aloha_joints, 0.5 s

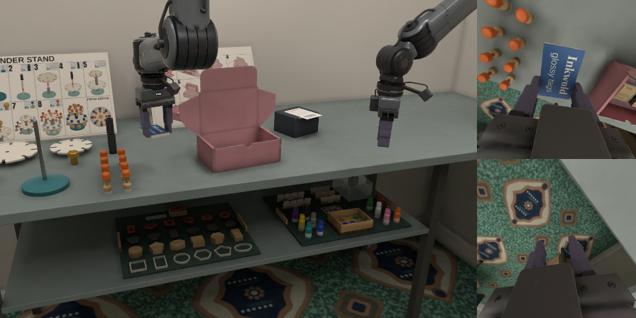R joints -24 63 -52 116 -17 -50 36, 85 -291 122, 0 0 -100, 77 -64 0, 40. L joints -6 2 2 90 -21 -83 28, 386 245 126, 0 0 -100, 16 -99 0, 54. Torso joints 704. Base. Camera -783 527 522, 84 -38 -38, -41 -91 1
[-0.106, 0.037, 0.034, 1.562, -0.372, -1.452, 0.497, 0.58, -0.413, 1.093, -0.905, 2.033, -0.294, -0.881, 0.625, 0.43, 0.704, 0.000, 0.000, 0.000]

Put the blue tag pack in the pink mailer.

[-0.102, 0.076, 0.005, 1.557, -0.597, -1.434, 0.242, 0.52, -0.413, 1.093, -0.905, 2.033, -0.294, -0.881, 0.625, 0.43, 0.704, 0.000, 0.000, 0.000]
